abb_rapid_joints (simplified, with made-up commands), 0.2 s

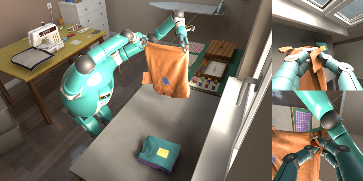R joints 165 43 -89 91 -32 37 164, 352 231 497, 3 85 -53, -9 53 84, 0, tips 0 -5 146, 12 4 148, -12 3 147. L joints 127 71 -46 62 -71 91 -55, 621 232 499, 46 -59 -66, -13 -79 60, 0, tips 0 7 146, 12 -5 148, -12 -3 147. Torso joints 390. Base. Camera 936 -836 1066, -42 66 -62, 86 50 -5
T_ROB_R: MoveAbsJ [164.9,43.2,-89.2,91.0,-31.7,36.8,163.5], v10, fine, tool0;
T_ROB_R: g_MoveTo 0.0;
T_ROB_R: Set_thumb [0.0,-4.8,145.5];
T_ROB_R: Set_index [11.5,3.8,147.8];
T_ROB_R: Set_middle [-11.5,3.4,147.0];
T_ROB_L: MoveAbsJ [127.3,71.1,-46.2,61.9,-71.1,91.2,-55.2], v10, fine, tool0;
T_ROB_L: g_MoveTo 0.0;
T_ROB_L: Set_thumb [0.0,6.6,146.0];
T_ROB_L: Set_index [11.5,-5.1,147.8];
T_ROB_L: Set_middle [-11.5,-3.4,147.1];
Set_torso [390.4];
Set_base [0.0,0.0,0.0];

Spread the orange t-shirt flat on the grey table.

T_ROB_R: MoveAbsJ [165.0,43.0,-89.3,90.8,-31.6,36.8,163.6], v80, fine, tool0;
T_ROB_R: Set_thumb [0.0,18.4,132.1];
T_ROB_R: Set_index [11.5,-16.9,136.4];
T_ROB_R: Set_middle [-11.5,-14.4,137.2];
T_ROB_L: MoveAbsJ [127.2,71.3,-46.2,61.8,-71.0,91.2,-55.3], v80, fine, tool0;
T_ROB_L: Set_thumb [0.0,-17.3,131.5];
T_ROB_L: Set_index [11.5,15.7,136.9];
T_ROB_L: Set_middle [-11.5,15.5,136.6];
Set_base [0.0,13.2,0.0];
